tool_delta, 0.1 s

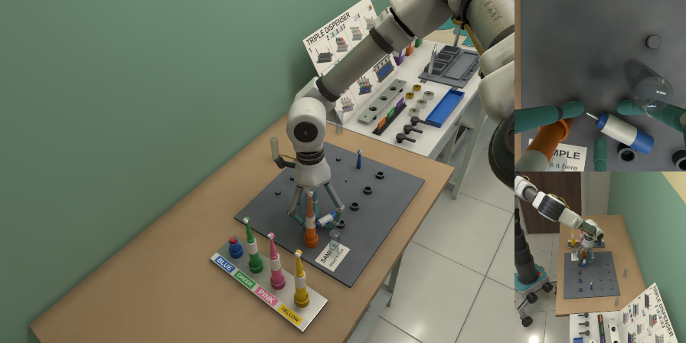R 66 736 597, 6 99 -9, 88 -1 48, 42, tips 0 -27 200, 24 14 200, -24 14 200. Base. Camera 1610, -8 67 74, 99 11 0

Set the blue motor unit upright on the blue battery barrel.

R501500501500500500499i500500500m500500500 B500500500
